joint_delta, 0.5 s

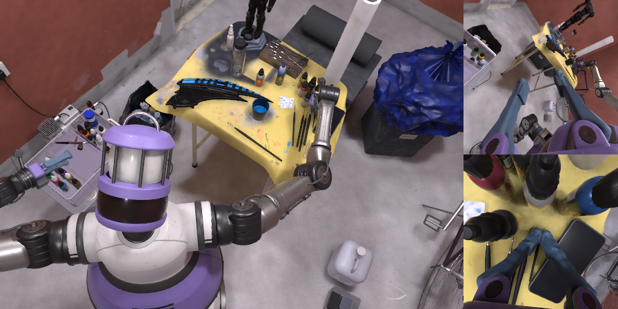R joints 46 53 -24 50 -128 75 2, 573 -663 795, 31 -12 -94, -36 -93 0, 0. L joints 47 99 -81 132 -161 -14 118, 384 283 903, 61 -72 -33, -6 -46 89, 45. Torso joints 169. Camera -224 -129 2102, 43 -11 -90, -12 -99 7

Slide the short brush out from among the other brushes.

R525497467479528602407500 L498500504501497503505500
